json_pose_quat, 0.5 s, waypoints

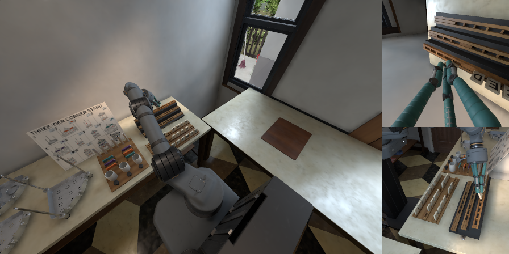R 783 -211 164, 22 -57 -79, -73 44 -53, 10. Base. Camera -1 118 827, 49 -42 -76, -65 -76 0
{"arm": {"position": [0.783, -0.211, 0.164], "rotation": [0.029, 0.418, -0.848, 0.324], "gripper": 0.010}, "base": [0.000, 0.000, 0.000]}

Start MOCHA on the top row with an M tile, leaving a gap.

{"arm": {"position": [0.785, -0.210, 0.160], "rotation": [0.027, 0.418, -0.848, 0.325], "gripper": 0.009}}
